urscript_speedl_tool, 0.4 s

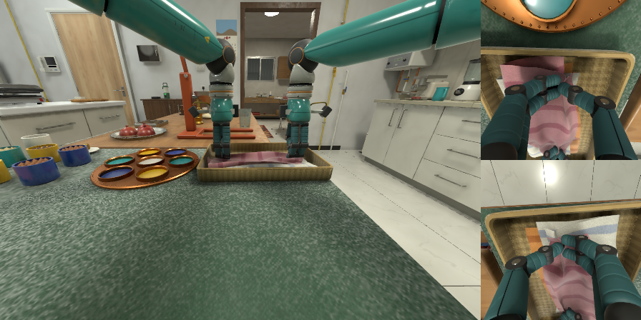R 147 157 431, 1 100 -1, 1 -1 -100, 0, tips 0 -5 139, 12 8 143, -12 9 143. L -45 156 427, 1 100 -3, 0 3 100, 0, tips 0 4 140, 12 -8 143, -12 -7 143. Base. Head 0 22. Camera 180, 0 38 93, 100 0 0

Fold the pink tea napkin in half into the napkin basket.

speedl(in_tool([0.000, -0.012, 0.001, 0.00, 0.00, 0.00]), a=5) # right
rq_move(255) # right
set_thumb([0.000, -0.017, 0.016]) # right
set_index([0.000, 0.010, 0.008]) # right
set_middle([0.000, 0.011, 0.008]) # right
speedl(in_tool([0.001, 0.013, 0.001, 0.00, 0.00, 0.00]), a=5) # left
rq_move(255) # left
set_thumb([0.000, 0.026, 0.022]) # left
set_index([0.000, -0.018, 0.014]) # left
set_middle([0.000, -0.018, 0.014]) # left
set_base([0.000, 0.000, 0.000])
set_head([0.00, 0.00])
